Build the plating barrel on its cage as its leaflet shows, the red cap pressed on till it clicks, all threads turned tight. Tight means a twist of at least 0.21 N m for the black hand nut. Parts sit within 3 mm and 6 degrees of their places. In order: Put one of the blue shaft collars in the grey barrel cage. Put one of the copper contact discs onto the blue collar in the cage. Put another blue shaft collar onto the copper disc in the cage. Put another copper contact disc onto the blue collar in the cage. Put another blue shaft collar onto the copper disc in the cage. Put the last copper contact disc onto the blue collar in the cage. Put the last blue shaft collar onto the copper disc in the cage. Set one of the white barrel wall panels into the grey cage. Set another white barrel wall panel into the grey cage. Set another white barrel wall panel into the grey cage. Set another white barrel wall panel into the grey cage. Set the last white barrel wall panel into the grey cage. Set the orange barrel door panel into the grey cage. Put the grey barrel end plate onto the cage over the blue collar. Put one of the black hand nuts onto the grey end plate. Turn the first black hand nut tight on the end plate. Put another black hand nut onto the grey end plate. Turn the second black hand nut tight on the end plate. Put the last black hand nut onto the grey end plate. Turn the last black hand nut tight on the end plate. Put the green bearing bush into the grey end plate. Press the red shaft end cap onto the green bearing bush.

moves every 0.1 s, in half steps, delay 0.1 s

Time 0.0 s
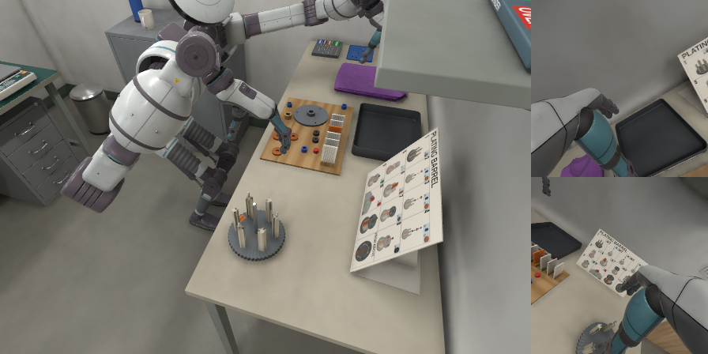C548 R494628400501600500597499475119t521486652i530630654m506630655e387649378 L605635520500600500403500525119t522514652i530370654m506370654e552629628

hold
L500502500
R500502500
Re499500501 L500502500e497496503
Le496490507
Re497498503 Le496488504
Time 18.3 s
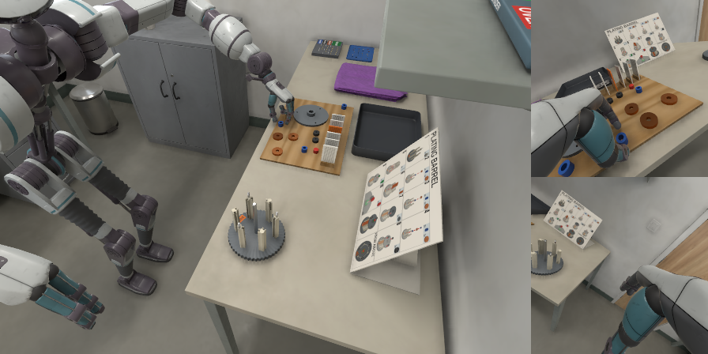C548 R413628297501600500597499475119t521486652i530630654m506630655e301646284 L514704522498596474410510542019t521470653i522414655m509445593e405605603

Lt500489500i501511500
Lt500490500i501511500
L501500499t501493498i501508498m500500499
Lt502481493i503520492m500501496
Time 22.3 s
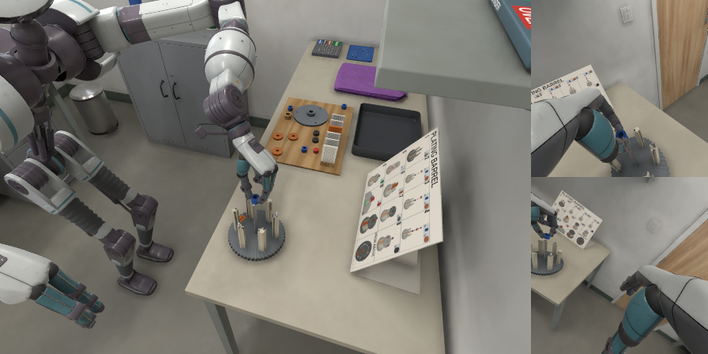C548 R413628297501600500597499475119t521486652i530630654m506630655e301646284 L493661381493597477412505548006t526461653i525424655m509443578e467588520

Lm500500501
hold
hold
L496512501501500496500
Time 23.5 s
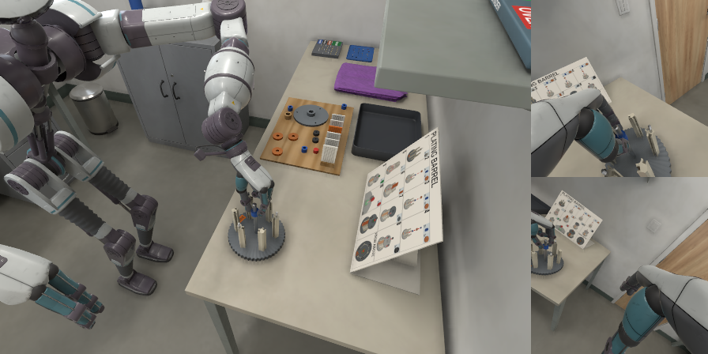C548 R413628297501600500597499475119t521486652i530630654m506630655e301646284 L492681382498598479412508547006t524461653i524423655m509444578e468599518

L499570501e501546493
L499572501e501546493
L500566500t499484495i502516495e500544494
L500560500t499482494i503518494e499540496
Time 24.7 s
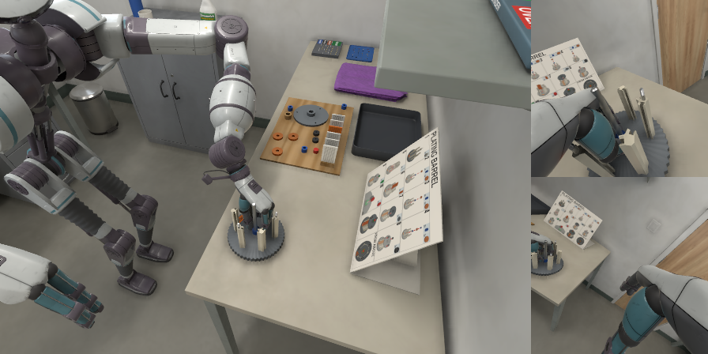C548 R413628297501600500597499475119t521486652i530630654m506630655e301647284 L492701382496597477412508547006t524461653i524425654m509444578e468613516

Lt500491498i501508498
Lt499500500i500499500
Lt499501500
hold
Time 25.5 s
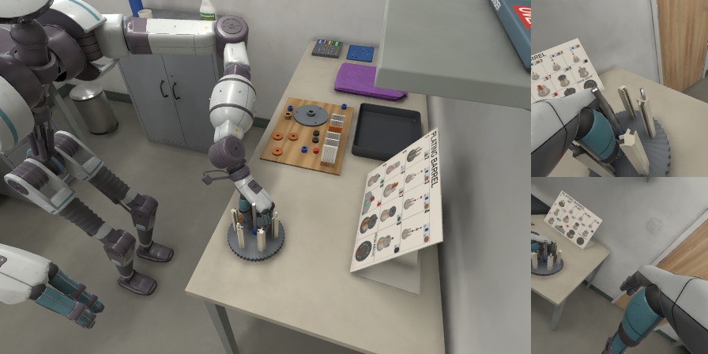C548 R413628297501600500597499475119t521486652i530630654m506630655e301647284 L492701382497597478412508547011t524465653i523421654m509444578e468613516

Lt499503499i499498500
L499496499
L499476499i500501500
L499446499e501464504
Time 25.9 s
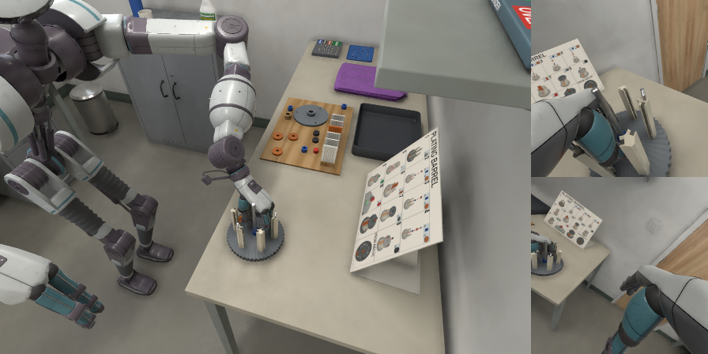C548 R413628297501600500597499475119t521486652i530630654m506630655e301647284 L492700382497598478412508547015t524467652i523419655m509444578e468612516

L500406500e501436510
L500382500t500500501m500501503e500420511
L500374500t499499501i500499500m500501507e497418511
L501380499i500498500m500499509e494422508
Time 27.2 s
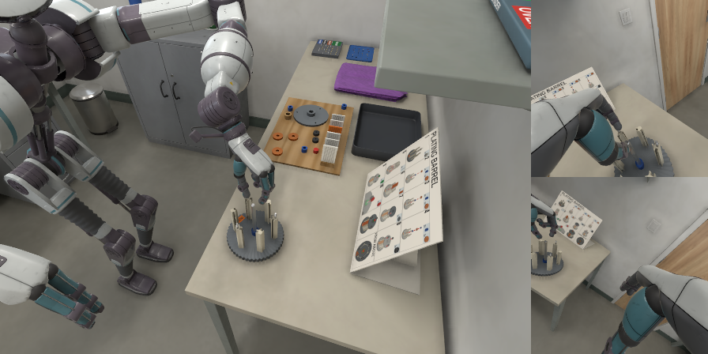C548 R413628297501600500597499475119t521486652i530630654m506630655e301646284 L492662382498598479412509547016t522467653i523416655m509445592e467588520

Lt499533501i498463500
Lt501536499i500463497
Lt501530496i501475495
hold
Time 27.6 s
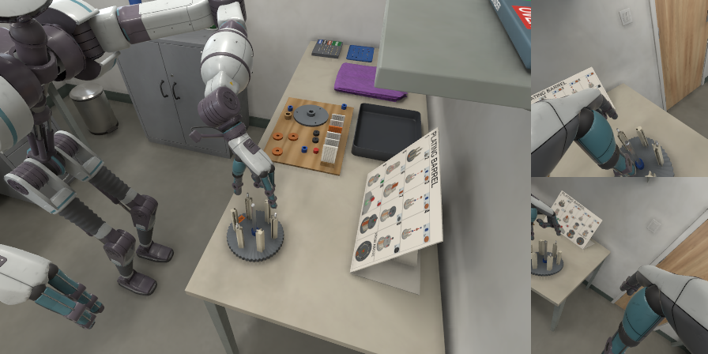C548 R413628297501600500597499475119t521486652i530630654m506630655e301646284 L492662382498598479412509547076t522506654i522375654m509445593e467588520

Li500496499
hold
hold
hold
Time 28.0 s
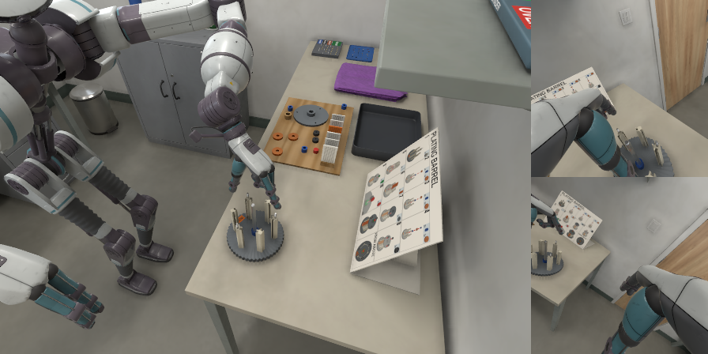C548 R413628297501600500597499475119t521486652i530630654m506630655e301646284 L492662382498598479412509547085t522514652i522370653m509445593e467588520

L503506523t500499501i500502501
L507514550500502500500t500495501i500505501
L512522581503504500500t500492501i500508501e483508573
L515528603503504500500t499490501i499509501e474504588
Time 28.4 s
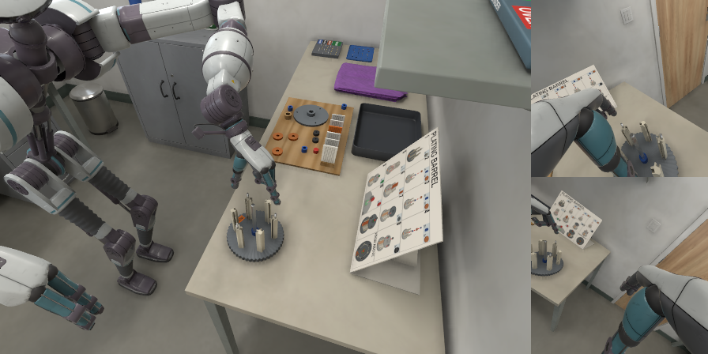C548 R413628297501600500597499475119t521486652i530630654m506630655e301647284 L493665391498598480413508549078t522509653i522376654m509445593e465589529

L516534616503504500500t499490500i499509500e466506602
L518534617506506500500t500489500i500510500e461508600
L516536619t500489500i500511500e456510600
L516536619504504501500t500489500i500511500e451512596
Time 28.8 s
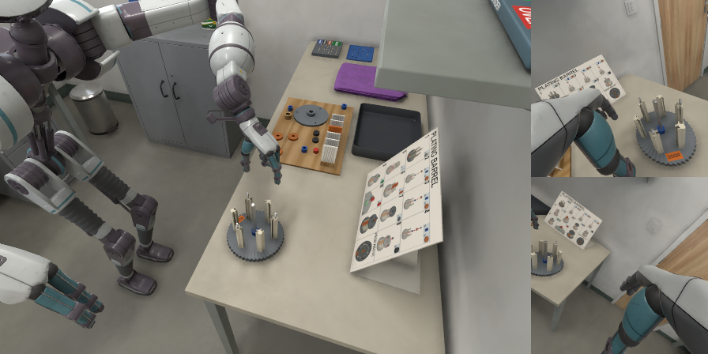C548 R413628297501600500597499475119t521486652i530630654m506630655e301647284 L497673417498598483415507552058t522496653i521389654m509445593e456591551

L518532617506506500500t500490496i500511494e449508590
L516536619506506500500t501490490i501510489e446510585
L516534619504504501500t502490484i502509484e442508583
L516536619504504501500t502493486i501503492e442510575
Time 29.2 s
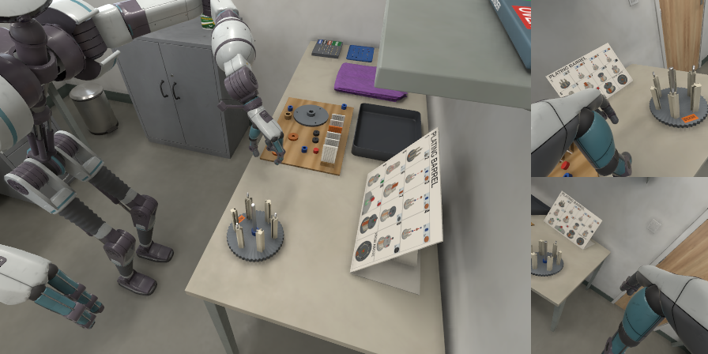C548 R413628297501600500597499475119t521486652i530630654m506630655e301647284 L500680443498599486417506555036t523481644i523404643m509445593e444594570

L516536619506504500500t501495490i501503492e442508569
L518534617506504500500e442510563
L518534617506504500500t500499498i501502497e442510558
L519534619504504499500e440504556
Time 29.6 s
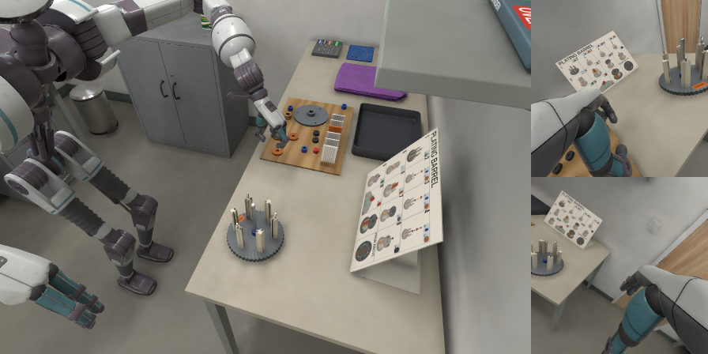C548 R413628297501600500597499475119t521486652i530630654m506630655e301647284 L504687468498599489419504558030t524476634i524407636m509445593e431596584

L516536619503504500500e440524551
L516536619504504501500
L518530615506504500500
L514538602504504499500
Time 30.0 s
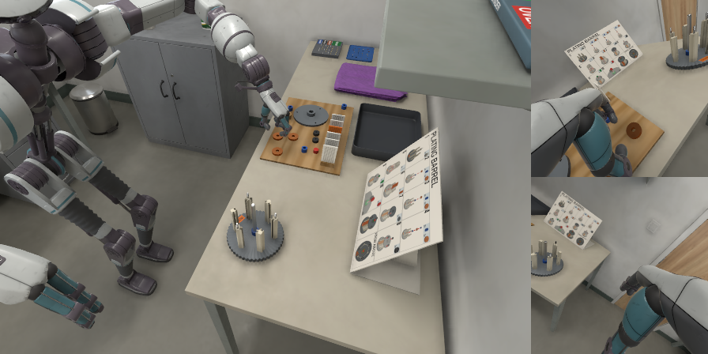C548 R413628297501600500597499475119t521486652i530630654m506630655e301647284 L507695494497600492421503561030t524476634i525407636m509445593e418600595

L511536571
L505536540503502500500
L503522514
hold
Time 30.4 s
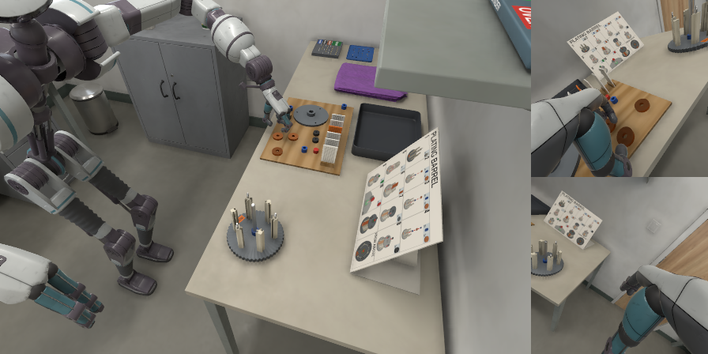C548 R413628297501600500597499475119t521486652i530630654m506630655e301647284 L509702505498600493422502562030t524476634i525407636m509445593e415602597

hold
hold
hold
hold
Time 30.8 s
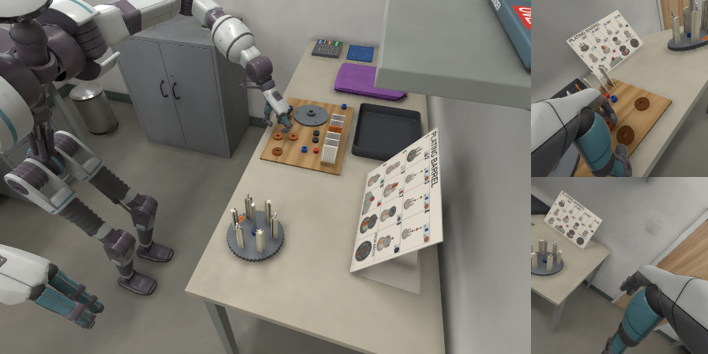C548 R413628297501600500597499475119t521486652i530630654m506630655e301646284 L509702505498600494422502562030t524476634i525407636m509445593e415602597

L504518490
L507536484
L506542486500498500500e527502482
L504536493t500499499i500501499
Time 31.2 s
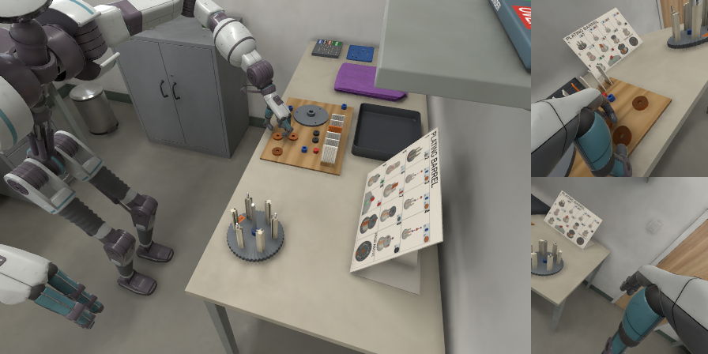C548 R413628297501600500597499475119t521486652i530630654m506630655e301647284 L510708502498600494422502562030t524476634i525407636m509445593e419603594

L503520497t500495499i500505499
L499510501t500492499i501508499
Lt500490500i501510500
Lt500490500i501511500
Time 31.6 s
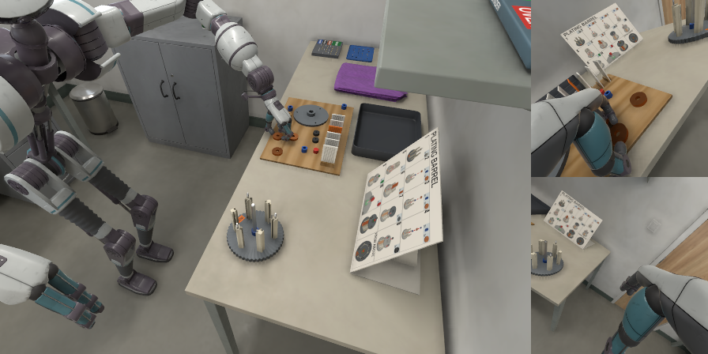C548 R413628297501600500597499475119t521486652i530630654m506630655e301646284 L510711502498600494421502562020t524470633i525413635m509445593e420604593

Lt501500499i501503498
L500500500t502492496i502510495m500500497
L500492500t502484493i503517491m500501496
L500480500t502481493i503517492
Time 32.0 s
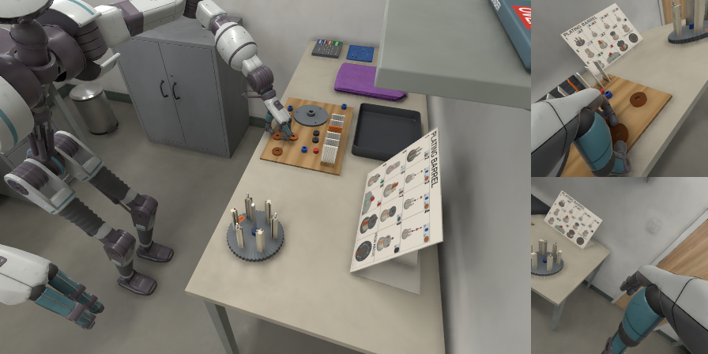C548 R413628297501600500597499475119t521486652i530630654m506630655e301647284 L510710502498600494421502562020t524471633i526415634m509446590e420603593

L500482500t502479492i504520492m500500496
Lm500500496
Li503520492m500500496
Lt502479491m500500496
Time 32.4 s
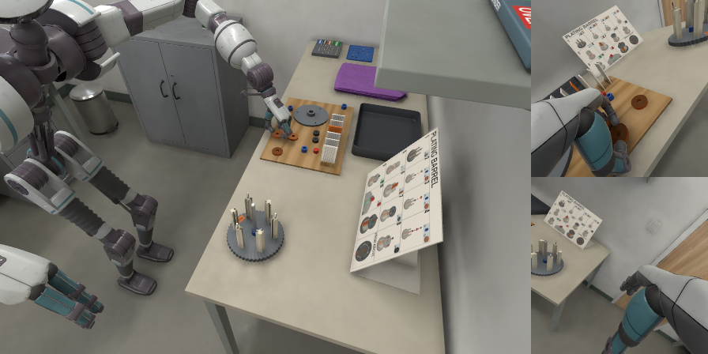C548 R413628297501600500597499475119t521486652i530630654m506630655e301647284 L510708502498600494421502562019t525470634i527416635m509446585e419603594

L500496500
L500474500m500500496
L500448492
L496430462m500499497
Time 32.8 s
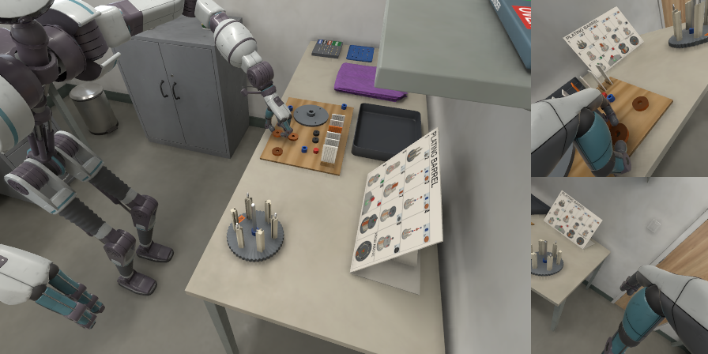C548 R413628297501600500597499475119t521486652i530630654m506630655e302647284 L510702502498600494421502562019t525470634i525416635m509446581e418602595

L489428429501502501500e521474485
L486442398
L484458378
L481470373500502503500e568486441
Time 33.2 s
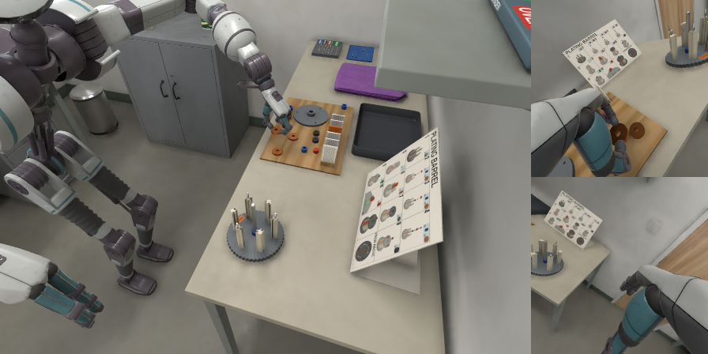C548 R413628297501600500597499475119t521486652i530630654m506630655e301646284 L507690482498600494422502562020t525470634i525416635m509445579e426598589

L481470375e570480434
L481468375500502500500e570480428
L479470374501502501500e568484427
L481468373e567488420
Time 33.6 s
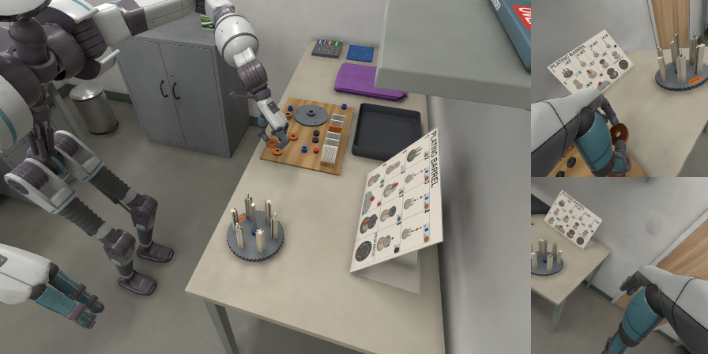C548 R413628297501600500597499475119t521486652i530630654m506630655e301646284 L503684454496600495423500563020t525470634i525416635m509445579e441594574

L482468374500502500500e563486415
L482466374e560478410
L479472377e558482400
L481468375500502500500e553486400
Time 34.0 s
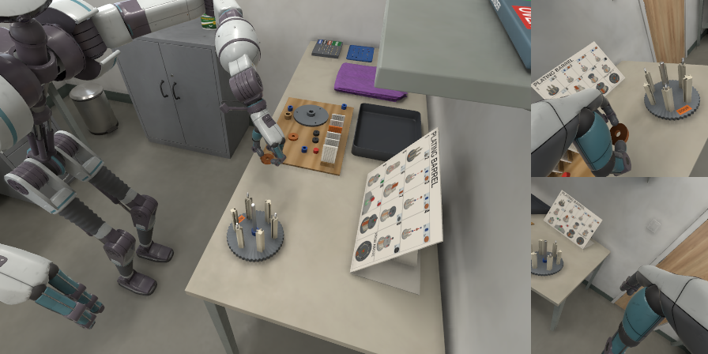C548 R413628297500600500597499475119t521486652i530630654m506630655e301646284 L499677427495600496423499564020t525470634i525416635m509445579e454590554

L482466374e547480397
L481470375500502503500e543482390
L481468375e536482391
L482470380500502500500e530484388
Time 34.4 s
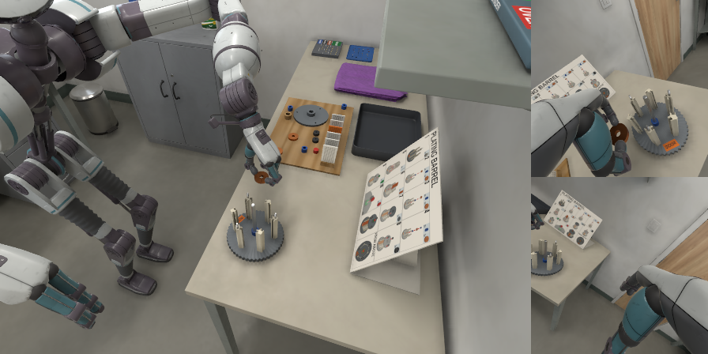C548 R413628297501600500597499475119t521486652i530630654m506630655e301646284 L495670400494600496424498565020t525470634i525416635m509445579e464586531

L484474387e523486395
L486492418
L493502448
L497512480
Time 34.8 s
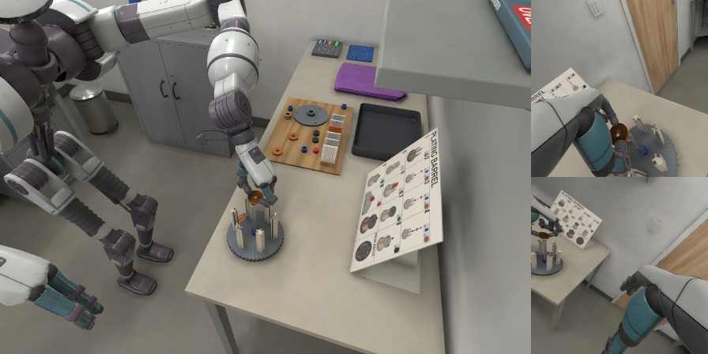C548 R413628296501600500597499475119t521486652i530630654m506630655e301646284 L492668381494600497424497566020t525470634i525416635m509445579e467585513

hold
L500498503
hold
hold
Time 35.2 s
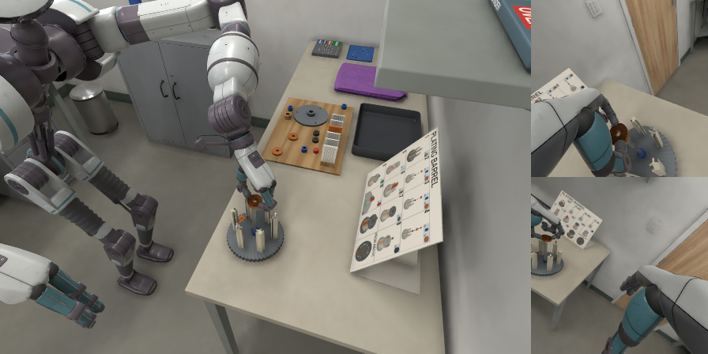C548 R413628297501600500597499475119t521486652i530630654m506630655e301647284 L492668381494600496424498566020t525470634i525416635m509445579e468586512

hold
hold
hold
L494508500499500501500
L490516499497500500500
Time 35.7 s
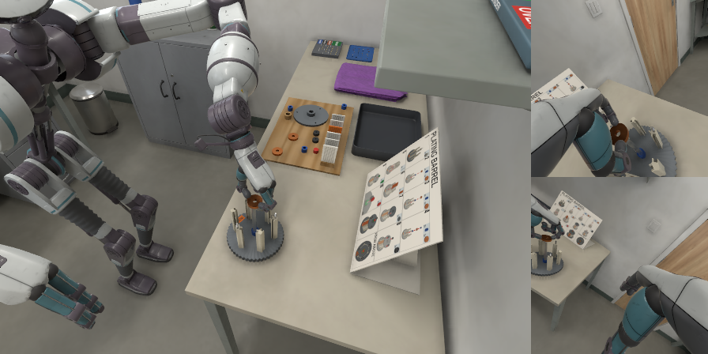C548 R413628297501600500597499475119t521486652i530630654m506630655e301647284 L492669381494600496424498565020t525470634i525416635m509445579e468586513

L493526499
L497532500500498500500e503516494
L500544500500496500500e503518492
L500554500500494500500e504532490
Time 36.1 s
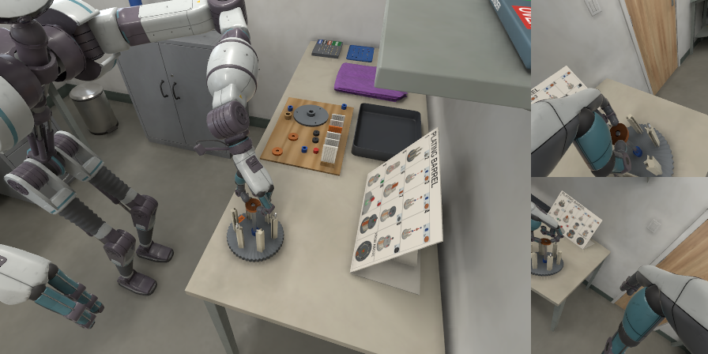C548 R413628297501600500597499475119t521486652i530630654m506630655e301647284 L491675380494600495424499565020t525470634i525416635m509445579e468590512

L500560500e504540490
L499564501e503538494
L500552500e501530493
L497544500e501526496
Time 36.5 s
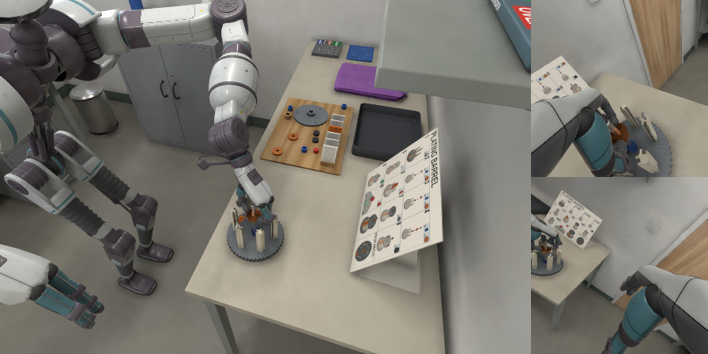C548 R413628297501600500597499475119t521486652i530630654m506630655e301646284 L491688380494600495422499563020t525470634i525416635m509445579e469598510

L497526500e501518499
Le500506500
hold
hold
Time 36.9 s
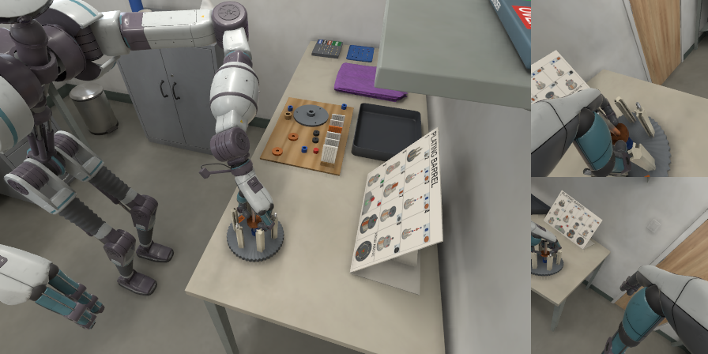C548 R413628297501600500597499475119t521486652i530630654m506630655e301646284 L491692380494600495422499563019t525470634i525415635m509445579e469600510

Lt501484494i503515494
Lt500494498i501506498
L500500500t500501500i499500500
Li499499500
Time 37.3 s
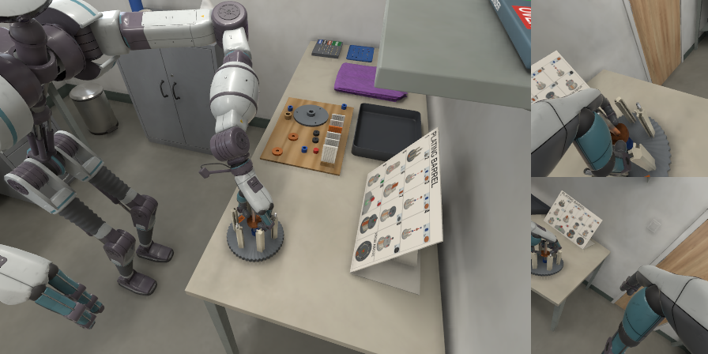C548 R413628297501600500597499475119t521486652i530630654m506630655e301646284 L491692380494600495422499563020t524470634i526415636m509445579e469600510

Lt501502500
Lt500502500i500498500m500500501
Li500496500m500501506
Lm500502509
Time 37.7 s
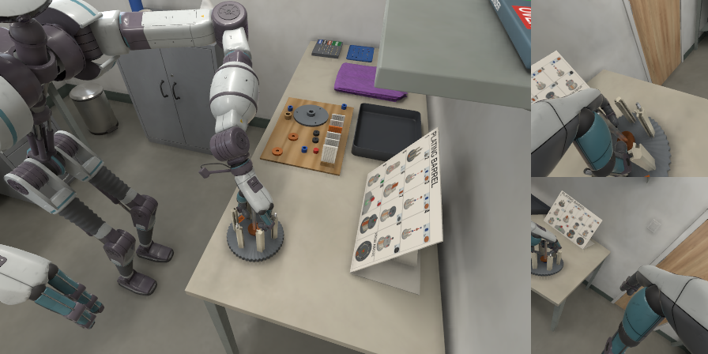C548 R413628297501600500597499475119t521486652i530630654m506630655e301646284 L491692381494600495422499563022t525472634i525414636m509445580e469600510

L500496500i500498499m500501509
L500474500m500500507
L501444501m500500503e499464510
L507412513m500499503e494442523
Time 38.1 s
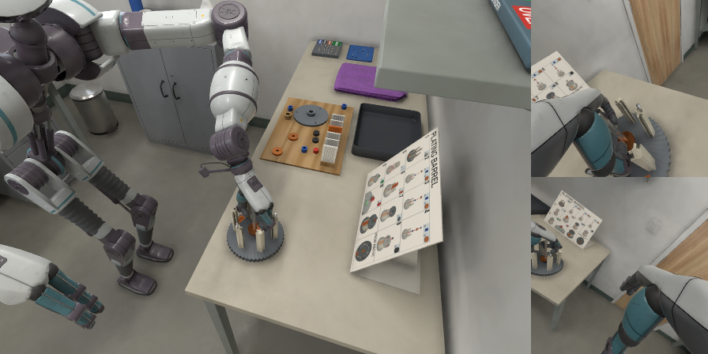C548 R413628297501600500597499475119t521486652i530630654m506630655e301647284 L491689380494600495422499563023t525473634i525411635m509446590e469597511

L513398530499502501500t500497499i500501500m500499503e488436545
L532426567497504500500t500499499i499500500m500499502e483456573
L545478605497506500500t500494498i500505499m500500499e477490602
L556508625496506501500t499500500i500501500m499500500e470506617
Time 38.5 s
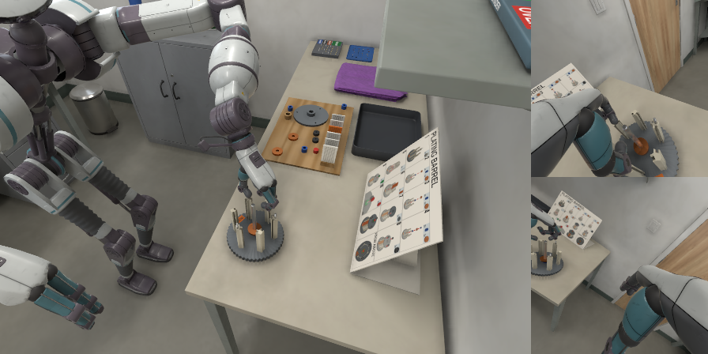C548 R413628297501600500597499475119t521486652i530630654m506630655e301647284 L495672390495600494424500565022t525471633i525411635m509446593e465588526

L557520626494506503500t500499500i500501500e464514617
L555524623496506501500t500494498i501507498m500500498e461514606
L553522622496506501500t500500501i500501501m501500500e459514597
L553520622496506501500t500499500i500502500e456514592
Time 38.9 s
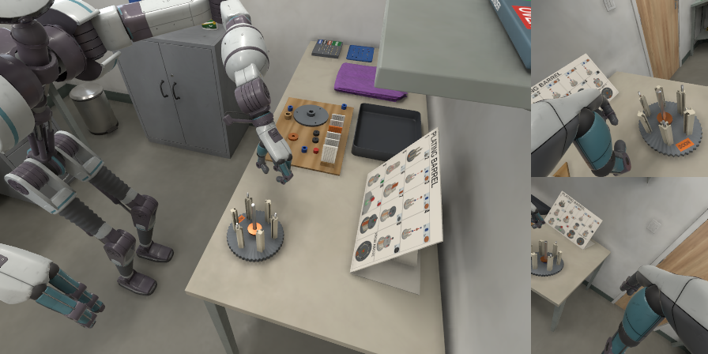C548 R413628297501600500597499475119t521486652i530630654m506630655e301647284 L507676417494599490427502568015t524467632i526417634m508446592e457591549

L553524625496506501500t500503501i500497501e456516583
L556522625494506500500e457520573
L556522625494506500500i500498501e457524568
L556520622497506500500e459530561
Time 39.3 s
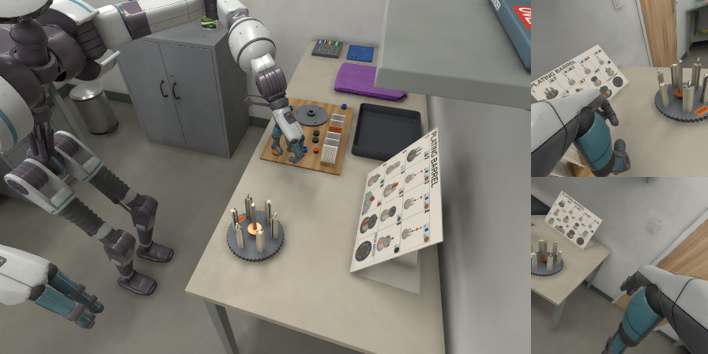C548 R413628297501600500597499475119t521486652i530630654m506630655e301647284 L519681444493599487430505571018t524469633i526415635m509446593e447595566

L555522623497506500500e463534551
L553526622496506501500
L552530615496506501500
L542548596497504500500
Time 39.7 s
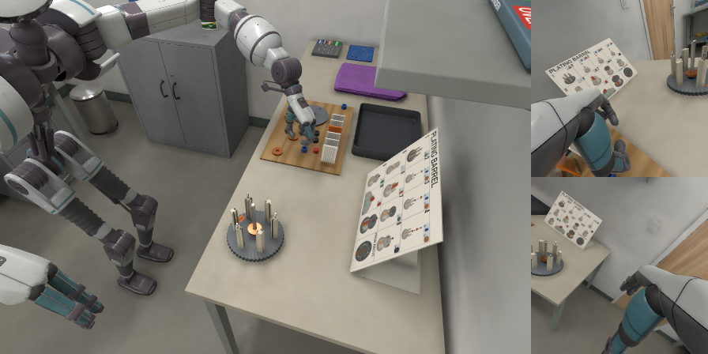C548 R413628297501600500597499475119t521486652i530630654m506630655e301647284 L530685470492598484433507574019t524469633i526414635m509446593e440604576

L532560572497504500500e493538507
L518562541
L507552516
L501530504
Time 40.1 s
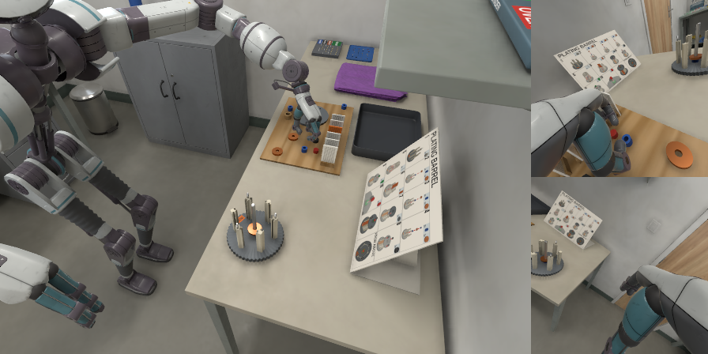C548 R413628297501600500597499475119t521486652i530630654m506630655e302647284 L536697483491598482435508576019t524469633i526414635m509446593e439612576

hold
hold
L499500499
hold
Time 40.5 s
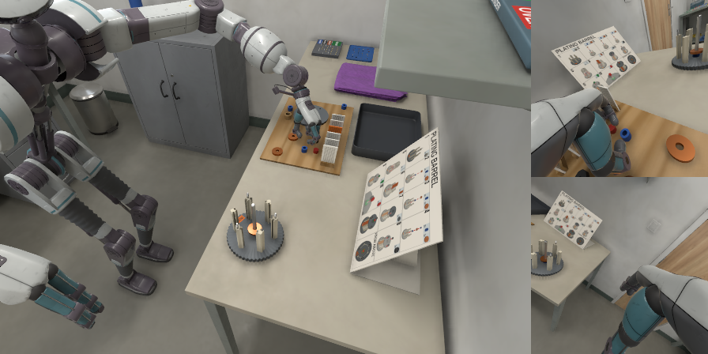C548 R413628297501600500597499475119t521486652i530630654m506630655e302647284 L536700484492598482435508576019t524469633i526414635m509446593e439612576

hold
hold
L501520487
L503540475
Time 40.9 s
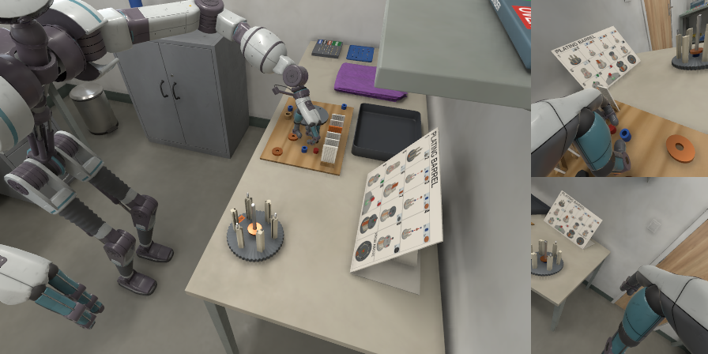C548 R413628297501600500597499475119t521486652i530630654m506630655e302647284 L536701483492598482435508576019t524469633i526414635m509446593e439613575

L503548475
L504538482t500499501i500502500
L501526493t500495501i500505500
L499512499i500505500
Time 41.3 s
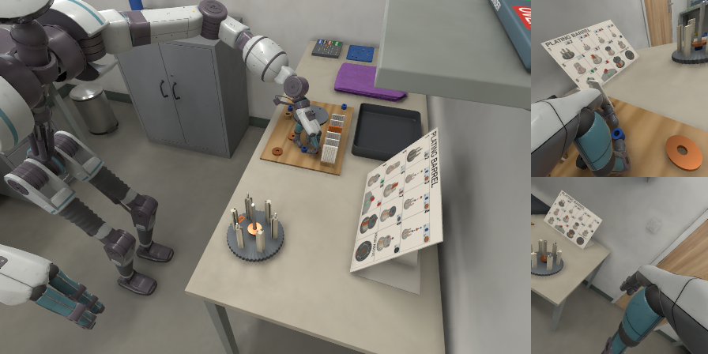C548 R413628297501600500597499475119t521486652i530630654m506630655e302647284 L537710479491598482435508576016t524468634i526416635m509446593e442618572

Lt500496500i501505500
Li501505500
Li501505500
L501498499t499499500i500505500
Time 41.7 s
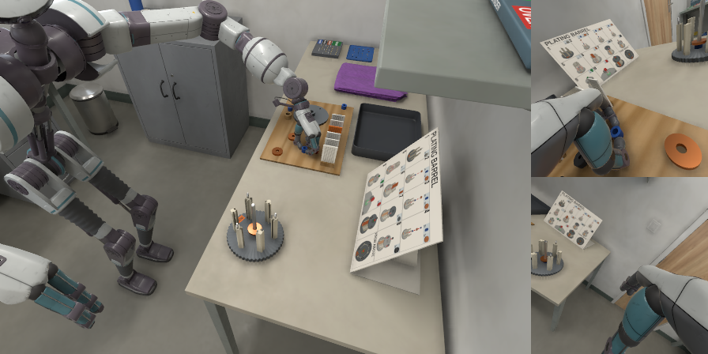C548 R413628297501600500597499475119t521486652i530630654m506630655e301647284 L537710479492598482435508576009t524464634i527422636m509446593e442618572

L500492500i500501500e499488501
L500486500t501494497i501506497m500500499
L500486500t502487493i503513493m500501496
Lt503481490i504518489
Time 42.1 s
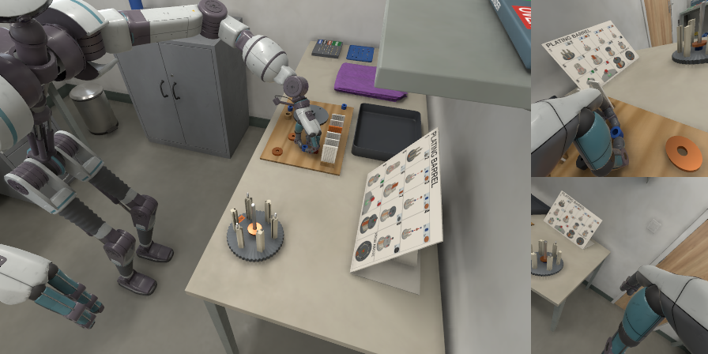C548 R413628297501600500597499475119t521486652i530630654m506630655e301647284 L537708479492598482435508576006t524462633i527425635m509446591e442616572

Lt502482492m500500496
Lt502481492i502519490m500500496
L501496499m500500496
L500474497i499519490m500500496
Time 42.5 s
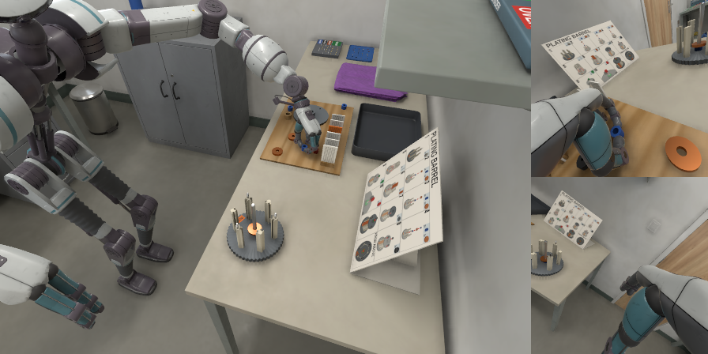C548 R413628297501600500597499475119t521486652i530630654m506630655e301647284 L537708479492598482435508576005t524462633i531426635m509446586e442616572

L497450492t503481491m500500496
L485430467e500456506
L468426436500498500500m500500496
L457438408501496499500
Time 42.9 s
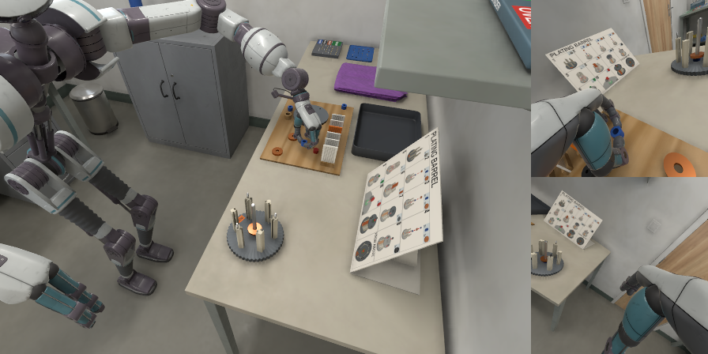C548 R413628297501600500597499475119t521486652i530630654m506630655e301646284 L534694472492598482435509575005t524462633i530425636m509446581e442608573

L451456391501496501500e526448469
L447466384501496501500m500498499e534446455
L447466384501496501500e533454453
L445466385501496501500e534458446
